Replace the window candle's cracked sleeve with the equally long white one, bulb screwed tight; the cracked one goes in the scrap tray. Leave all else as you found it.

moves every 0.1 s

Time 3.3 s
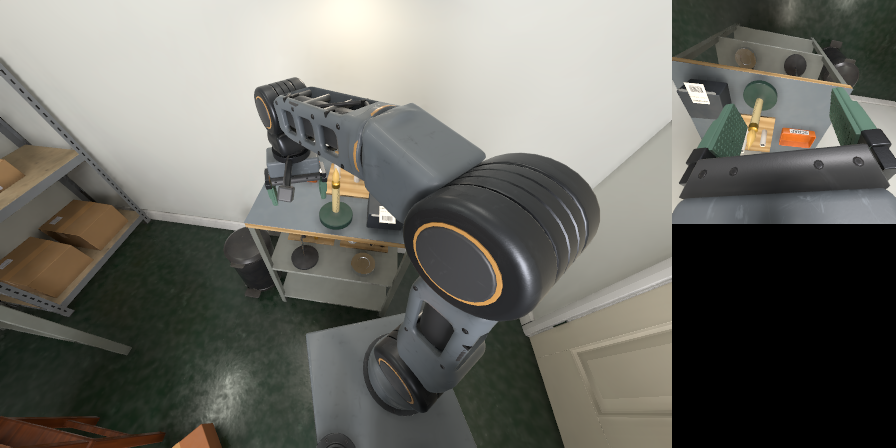C551 R478593346500600500402500481094e527537277

hold
B505500495
B517500483
B532499466
R500501503 B545498452
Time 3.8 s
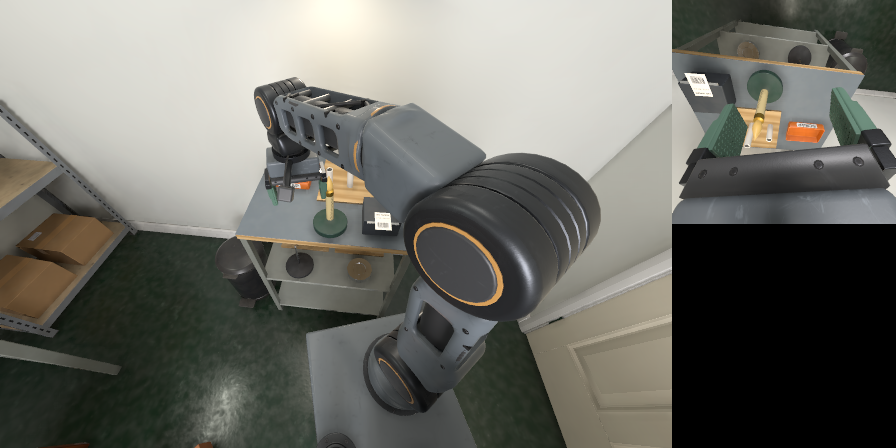C551 R478593346500600501402500481094e527536275

R501501502 B552497445
B552497447
B547498453
B537499464
R500499499 B522499478
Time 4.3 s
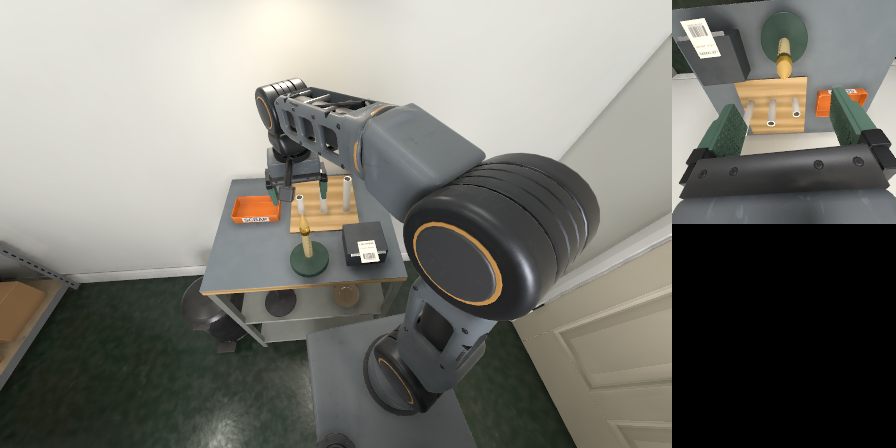C551 R478594346500600500402500481094e527537275

hold
hold
hold
R499500500
hold
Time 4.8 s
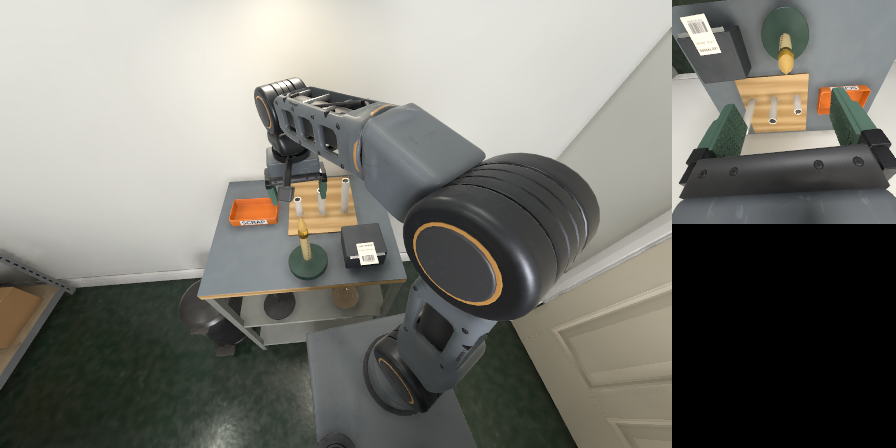C551 R478593346500600500402500481094e527537277

hold
hold
R499509497500506500460
R499518493500512500460
R499519492500513500460
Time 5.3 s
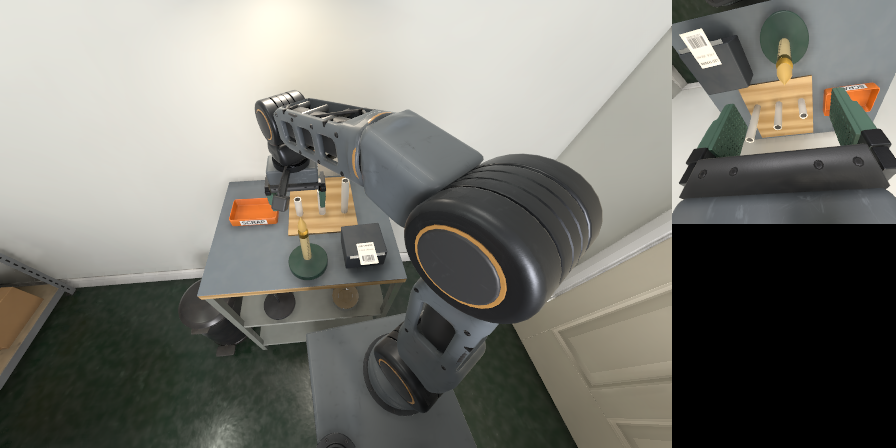C551 R477599344500600500400500493094e527536277

R499515494500511500500
R499509496500506500463
hold
hold
hold
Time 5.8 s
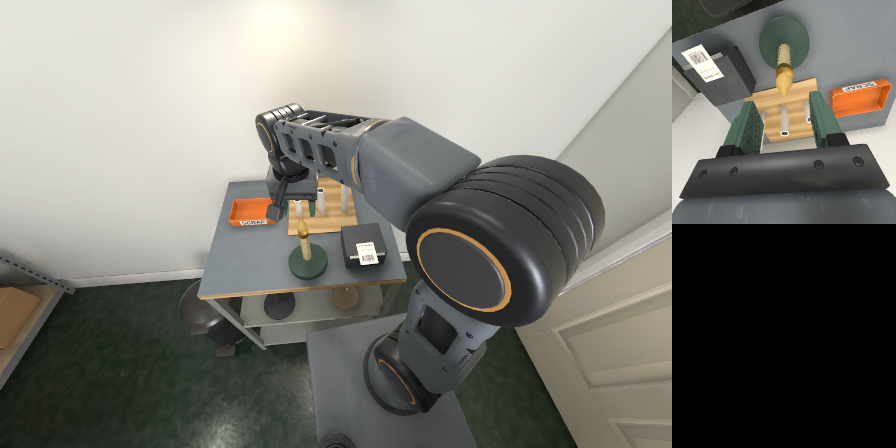C551 R477602342500600500400500501053e527536276

hold
hold
R500515500500506500500
R500530500500512500500
R500536500499514500500
R501534500500513500500
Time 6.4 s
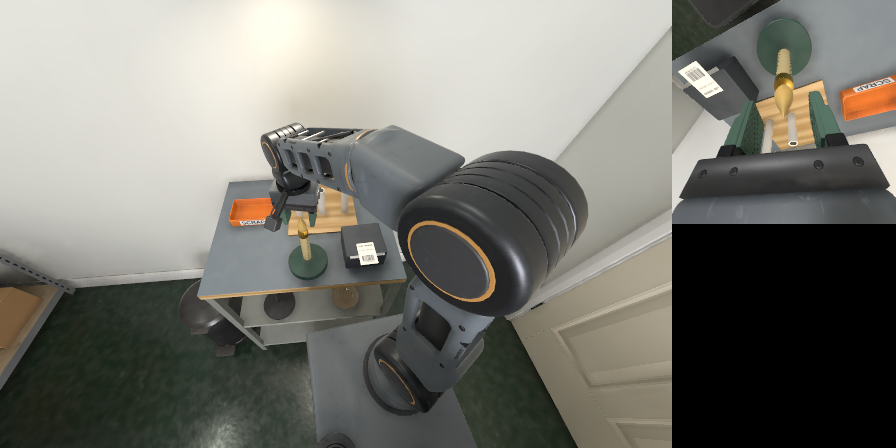C551 R477610343500600500401500512052e525537278

R501528500500510500500
R500519500500509500500
R500510500500525500500
R500503499500543500500
R500500500501552500500
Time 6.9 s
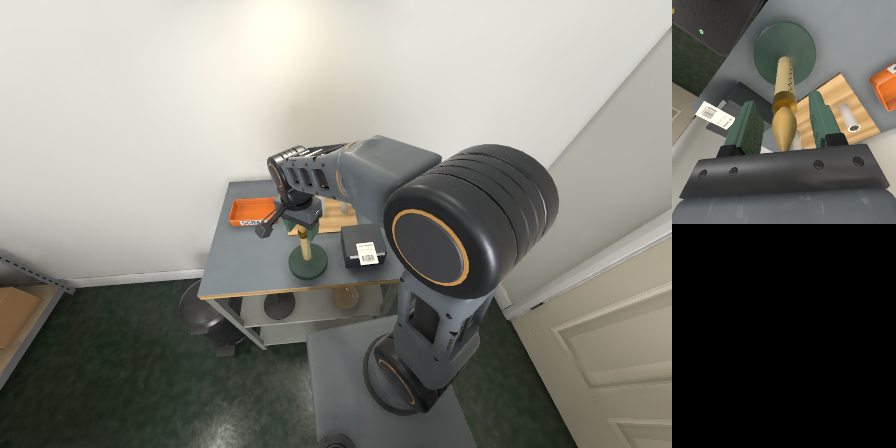C551 R477622343500600499412500547052e523537281

R500499500501553500500
R500499500500553500500
R500500500500553500500
R500500500500553500500
R500500500500552500500
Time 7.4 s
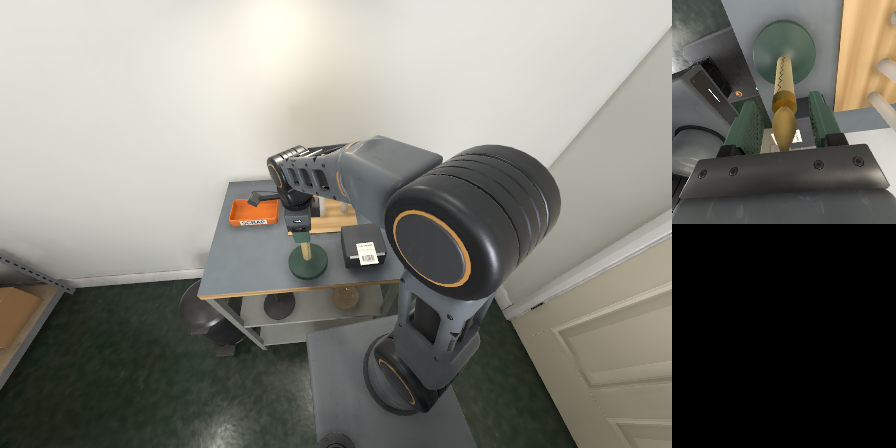C551 R477621343500600500503500600052e523537281

R500500500500553500500
R500500500500550500500
R501500500500531500500
R501500500500510500500
R500500500
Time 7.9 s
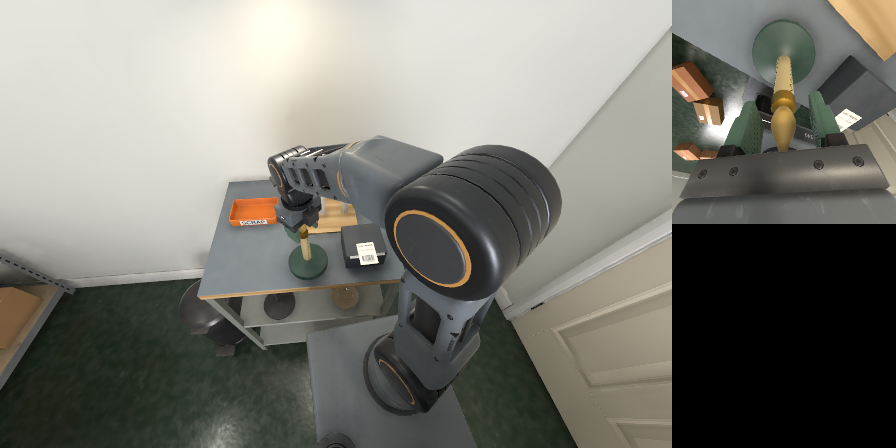C551 R477621343500600500566500576052e523537281

R500500500500500500460
hold
hold
hold
hold
hold
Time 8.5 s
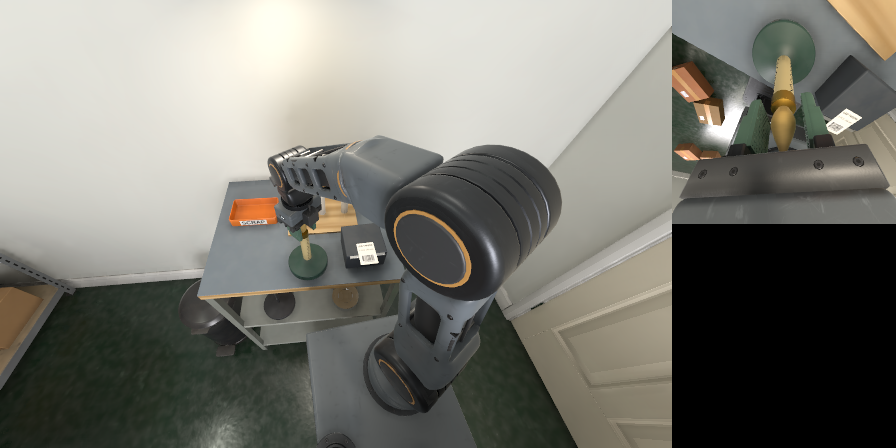C551 R477621343500600500566500576033e523537281

hold
hold
hold
hold
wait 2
R500500500500478500500
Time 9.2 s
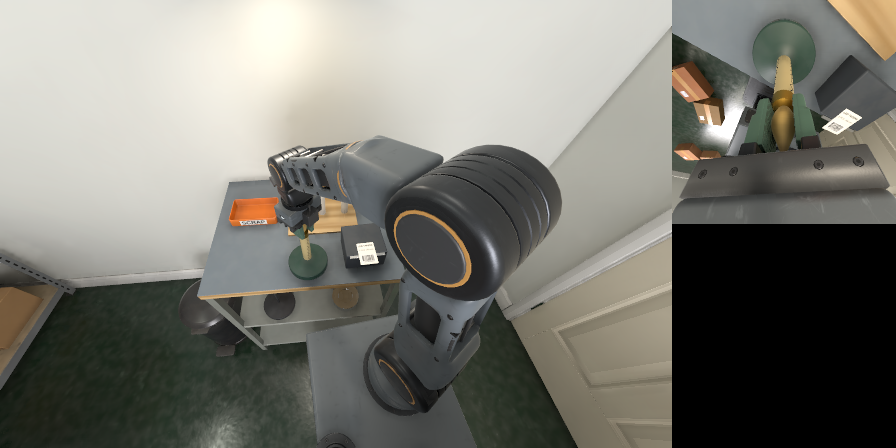C551 R477621343500600500562500578022e523537281

R500499500500456500500
R500499500500449500500
R500499500500449500500
R500499500500450500500
R500499500500450500500
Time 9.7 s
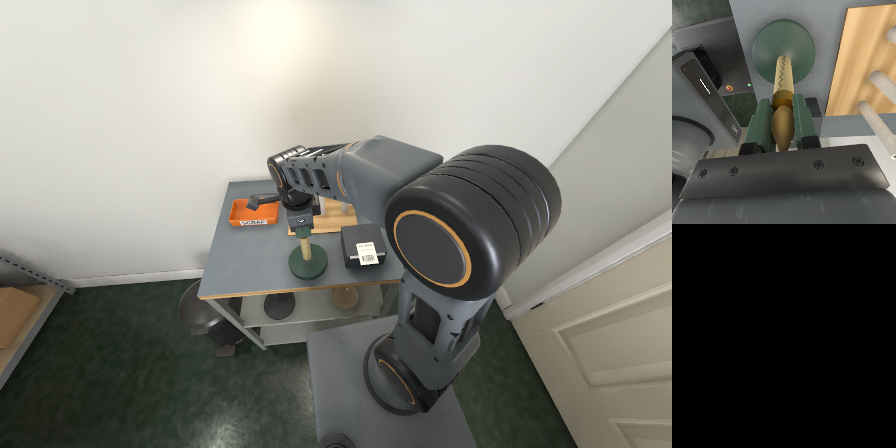C551 R477621343500600500480500598022e523537281

R499499499499449500500
R499499499499449500500
R499499499500449500500
R500499499500449500500
R500499499499449500500
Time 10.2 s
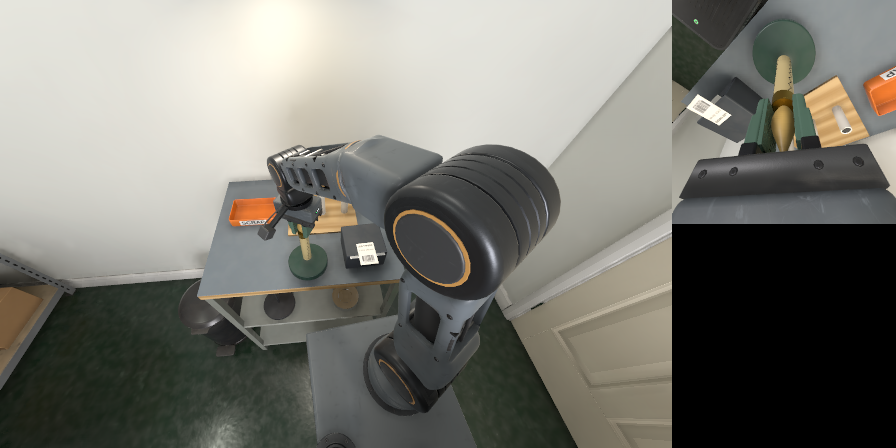C551 R477621343500600500408500539022e523537281

R500499498499448500500
R500499498500449500500
R501499499500449500500
R501499499500449500500
R501499499500450500500
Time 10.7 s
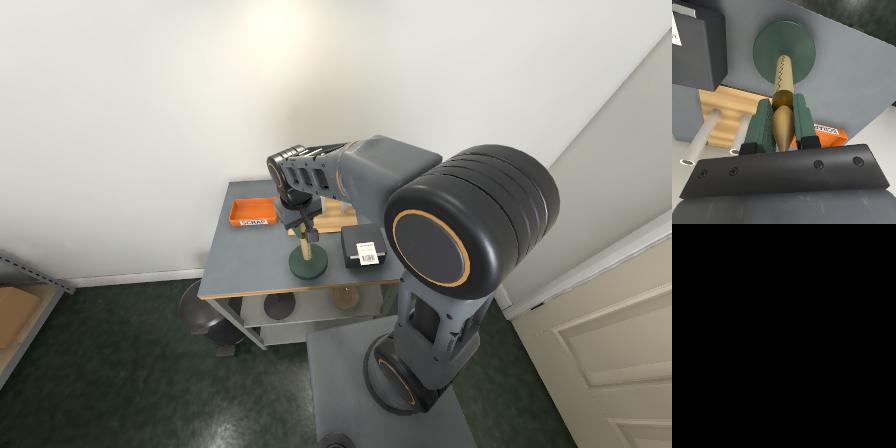C551 R477621343500600500422500438022e523537281

R501499499499449500500
R501499499499449500500
R501499499500448500500
R501499499500449500500
R502499499499449500500
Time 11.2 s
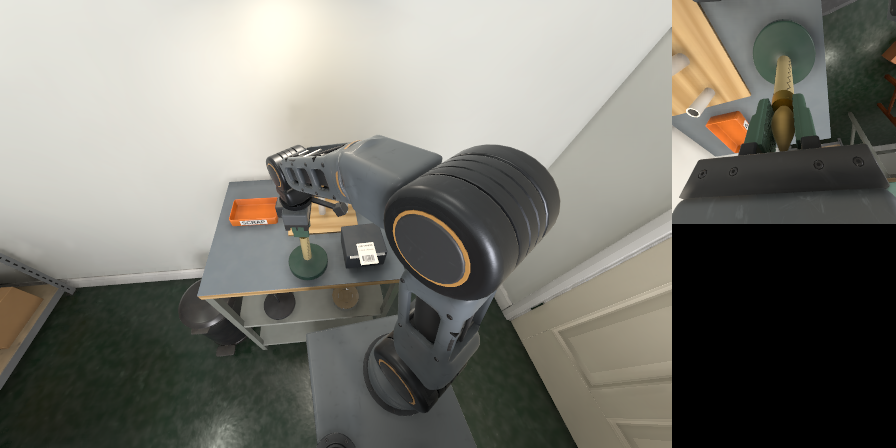C551 R477621343500600500508500400022e523537281

R502499499499449500500
R502499500499449500500
R502499500499448500500
R502499500500450500500
R501499500500449500500
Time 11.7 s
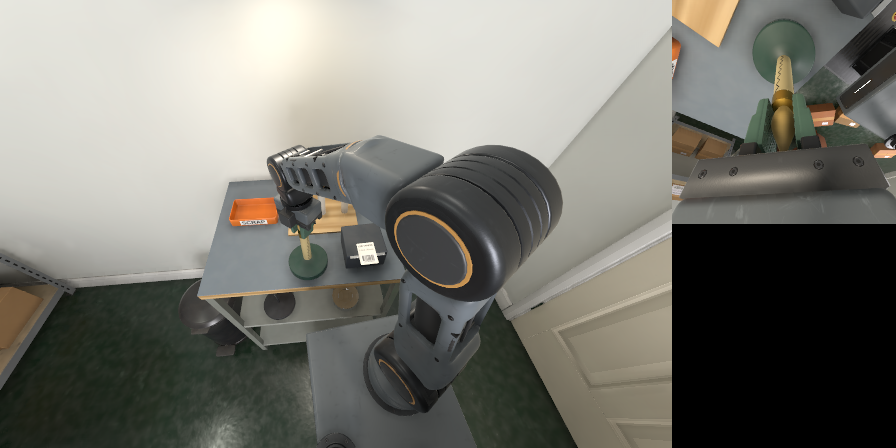C551 R477621343500600500582500443022e524537281

R501499501500449500500
R501499501500449500500
R501499501500449500500
R501499501500452500500
R501499501500471500500
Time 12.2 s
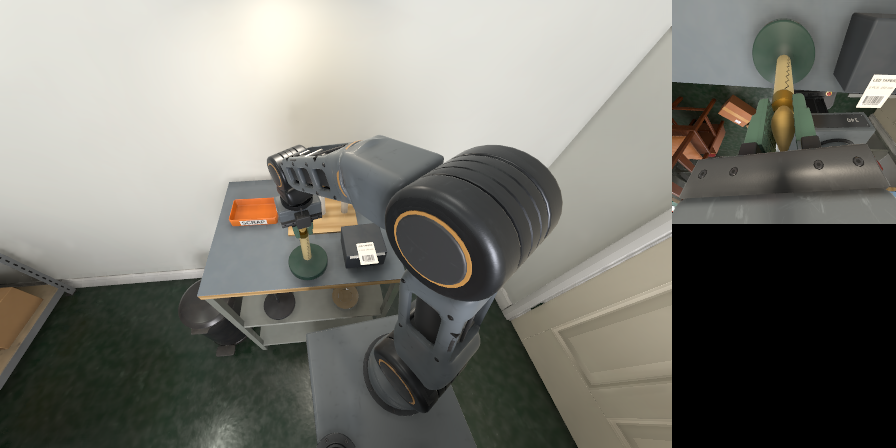C551 R477621342500600500592500538022e523537281

R500500501500490500500
hold
hold
R500500501500501500510
R500500501500501500506
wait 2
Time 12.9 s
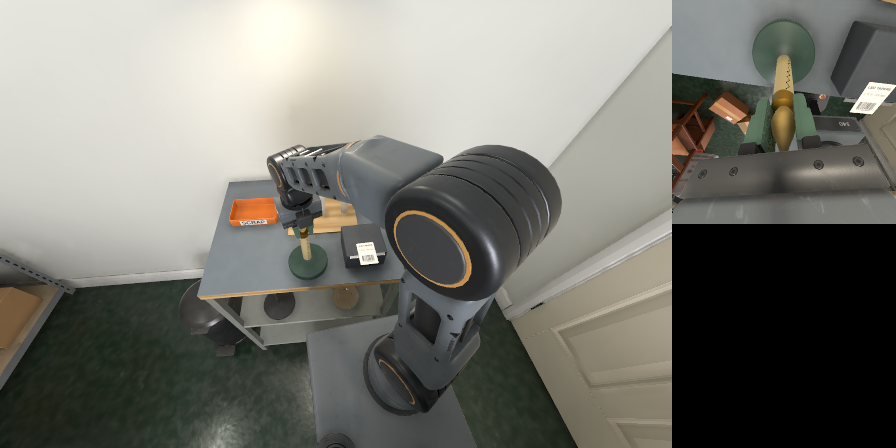C551 R477621343500600500591500542027e523537281

hold
hold
R500500499500504500500
R500500500500523500500
R500499500500544500500
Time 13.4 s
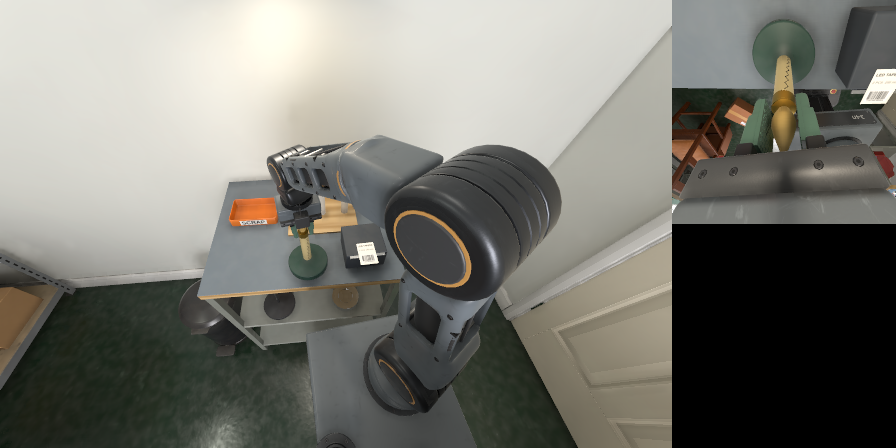C551 R477621343500600500598500518028e523537281

R500500500500553500500
R500500500500554499500
R500500500500554499500
R500500500500554500500
R501500500500555500500
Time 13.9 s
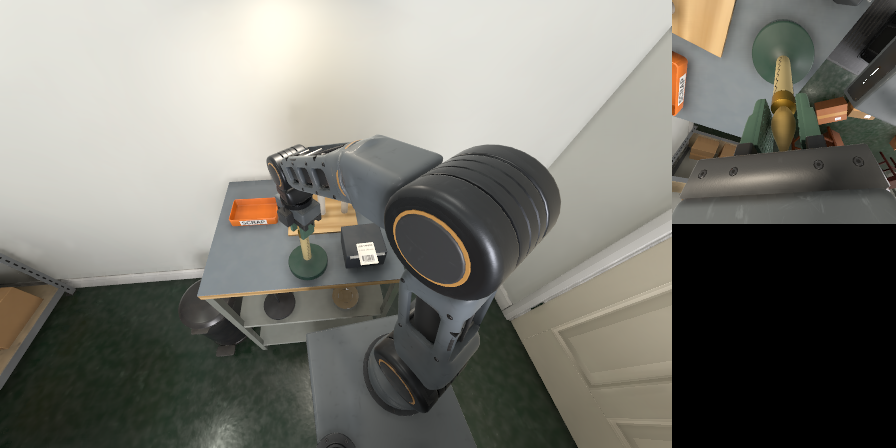C551 R477621343500600500566500425028e523537281

R501500500500555500500
R500500500500555500500
R500500500500555499500
R500500500500554499500
R500500500501555500500
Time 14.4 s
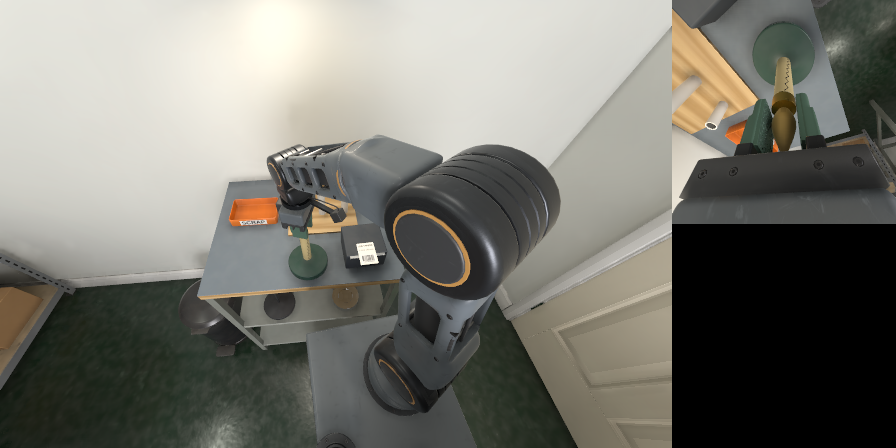C551 R477621343500600500467500406028e523537281

R500500500501554500500
R500500500500554500500
R500500500500555500500
R500499500500555500500
R500499500500554500500
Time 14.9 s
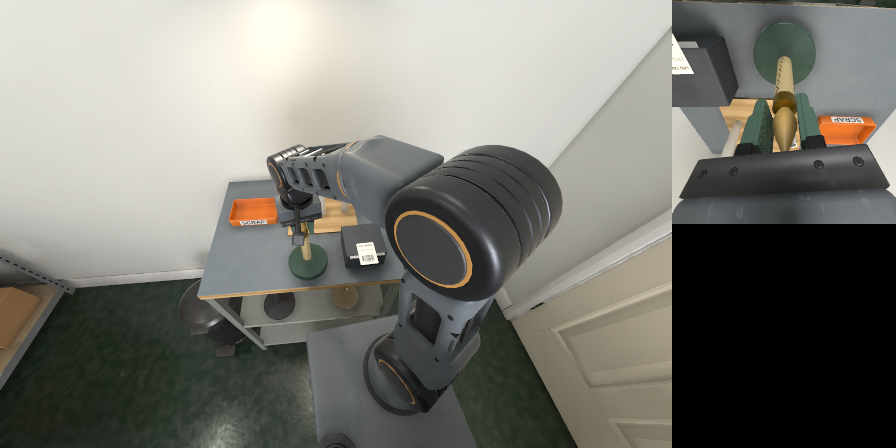C551 R477621343500600500402500480028e523537281

R500500500500554500500
R500500500500555500500
R500500500500555500500
R500500500500555500500
R500500500500551500500
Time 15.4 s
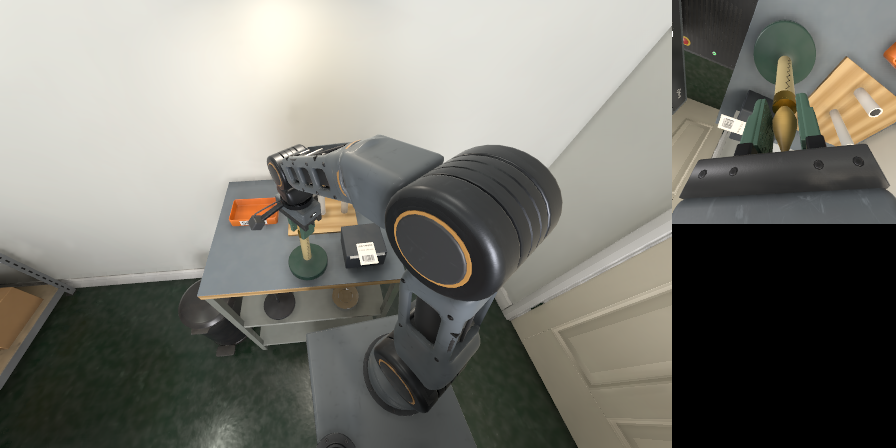C551 R477621343500600500427500568028e523537281

R500500500500531500500
R500500500500511500500
hold
R500500500500500500485
hold
hold
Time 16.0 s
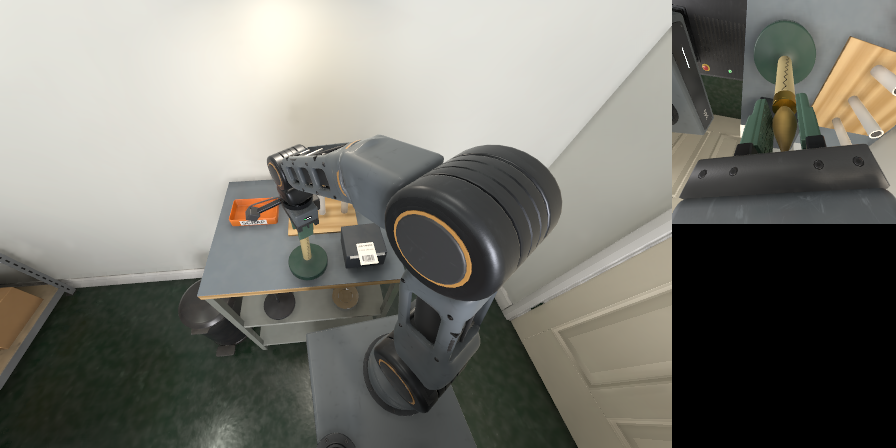C551 R477621343500600500449500586024e523537281

hold
hold
hold
R501500500500496500500
R501500500500476500500
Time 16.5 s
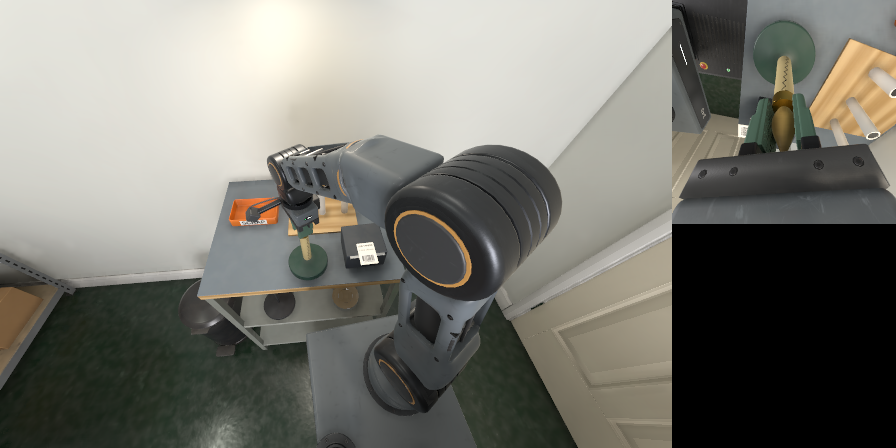C551 R477621343500600500447500585022e523537281

R501500500500456500500
R501500500500447500500
R501500500500445500500
R500500500500445500500
R500500500500444500500
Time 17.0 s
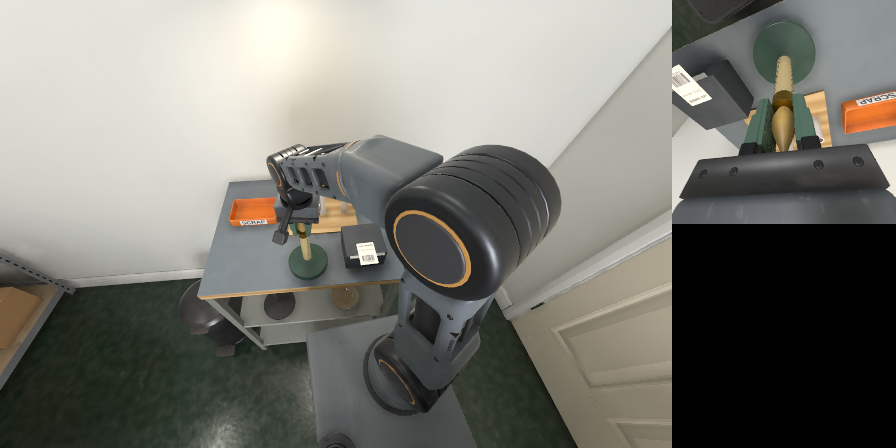C551 R477621343500600500400500495022e523537281

R501500500500445500500
R501500500500446500500
R501500500499446500500
R501500500499445500500
R501500500500445500500
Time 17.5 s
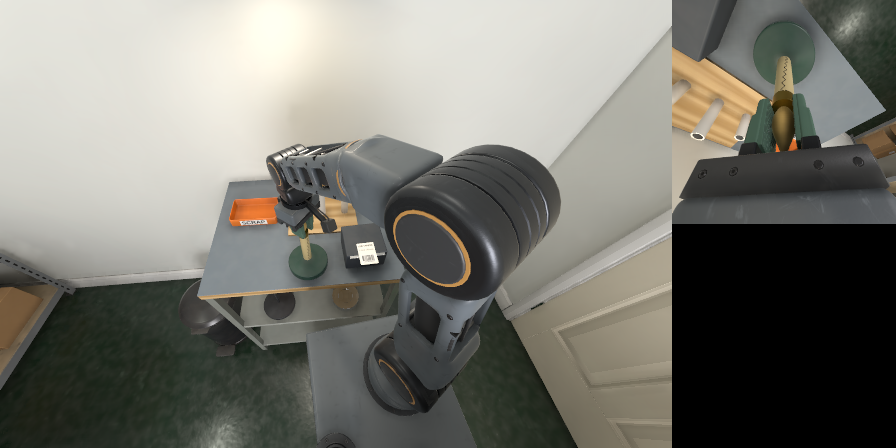C551 R477621343500600500454500411022e523537281

R501500500500445500500
R501500500499446500500
R501500500499445500500
R501500500499445500500
R501500500499445500500
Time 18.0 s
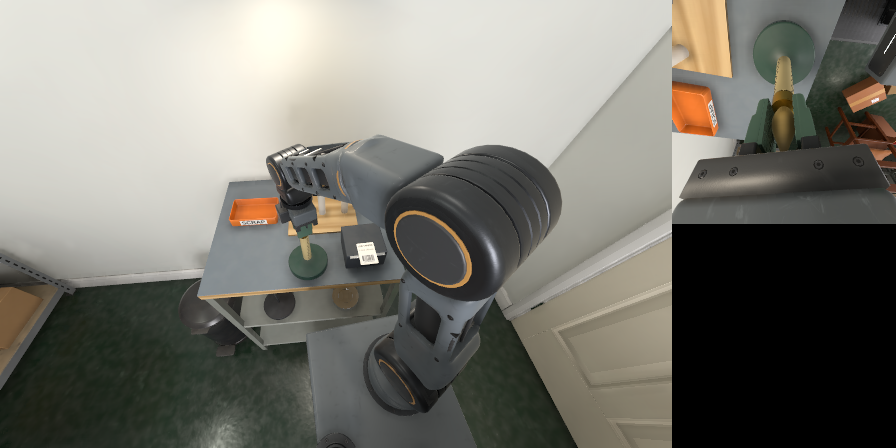C551 R477621343500600500554500416022e523537281

R501500500499446500500
R501500500499446500500
R501500500499445500500
R501500500499446500500
R501500500500445500500
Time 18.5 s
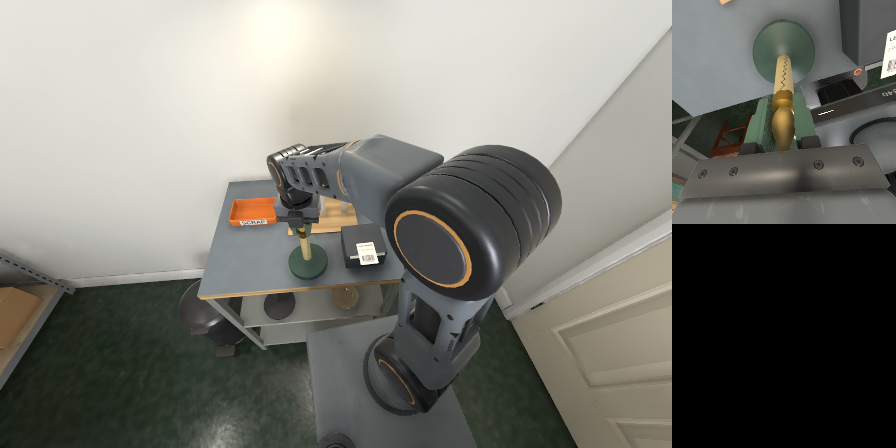C551 R477621343500600500600500504022e523537281

R501500500500449500500
R501500500500469500500
R501500500500489500500
hold
hold
R501500500500500500510
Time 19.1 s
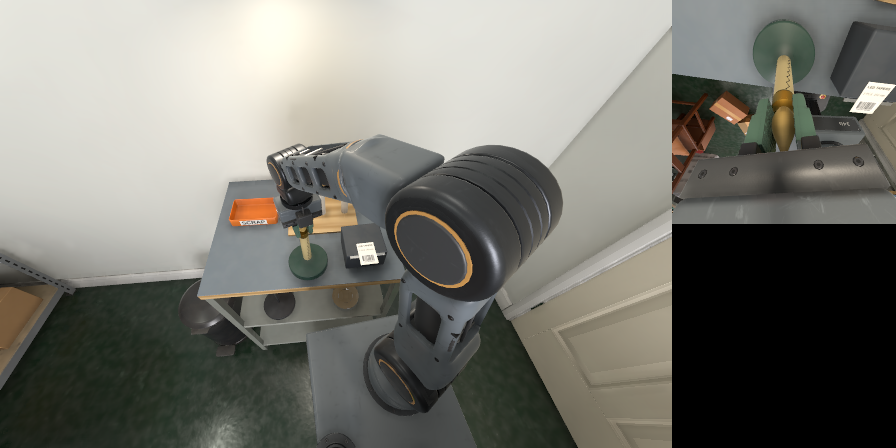C551 R477621343500600500591500542022e524537281

R501500500500500500506
hold
hold
hold
hold
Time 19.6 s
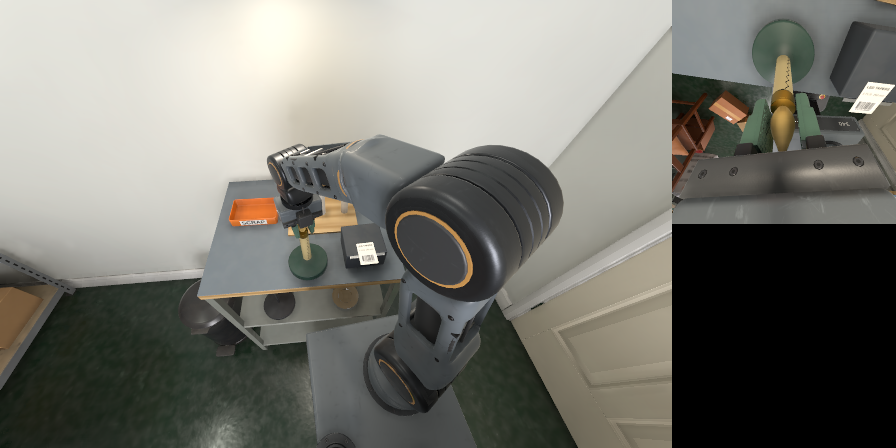C551 R477621343500600500591500542028e523537281

R500500500500504500500
R500500500500524500500
R500500500500544500500
R499500500500553500500
R499500500500554499500
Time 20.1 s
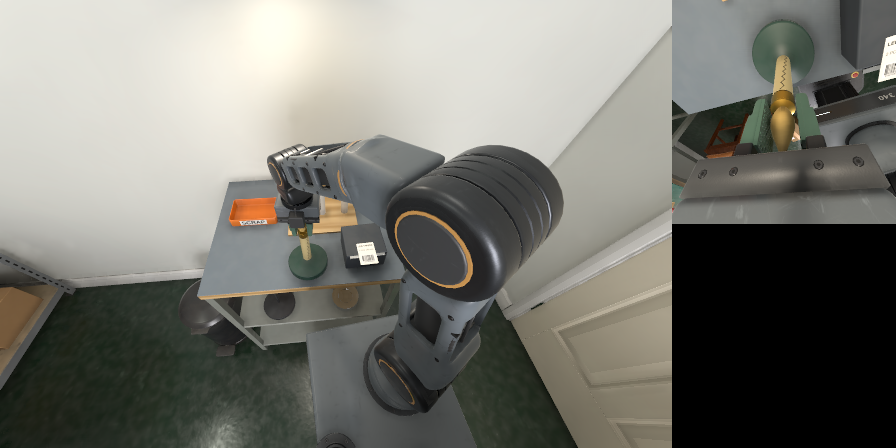C551 R477621343500600500600500498028e523537281

R500500500500554499500
R500500500500555500500
R500500500500555500500
R500500500500555500500
R501500500500555500500
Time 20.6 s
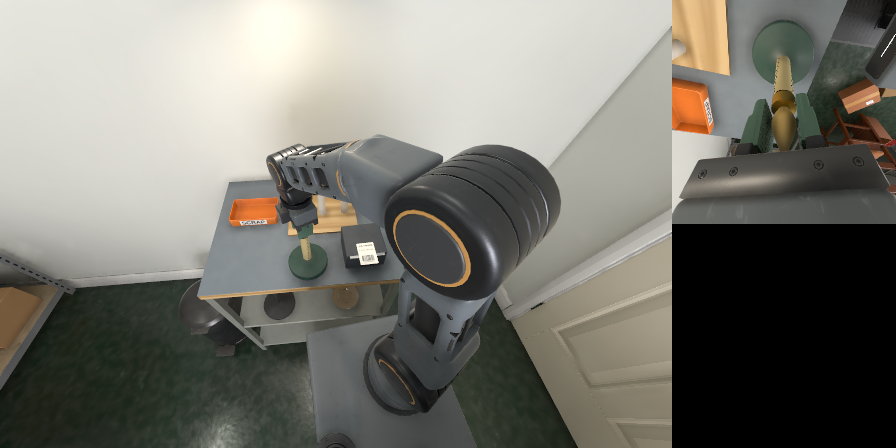C551 R477621343500600500548500413028e523537281

R501500500500555500500
R500500500500555499500
R500500500500555499500
R500500500500554500500
R500500500501554500500
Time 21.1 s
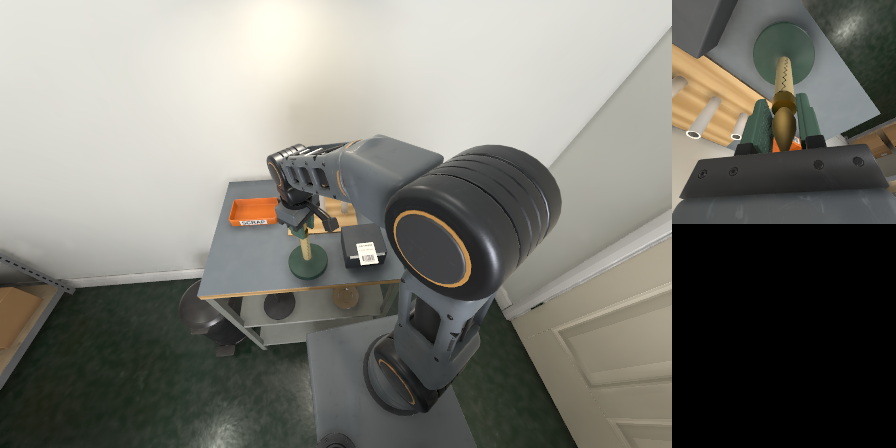C551 R477621343500600500440500420028e523537281

R500500500500555500500
R500500500500554500500
R500500500500555500500
R500500500500554500500
R500499500500554500500
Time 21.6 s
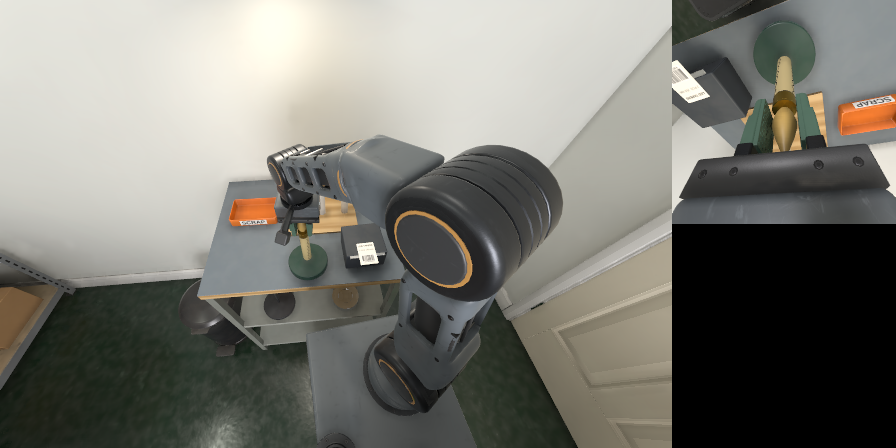C551 R477621343500600500401500512028e523537281

R500499500500555499500
R500500500500555499500
R500501500500551500500
R500500500500532500500
hold
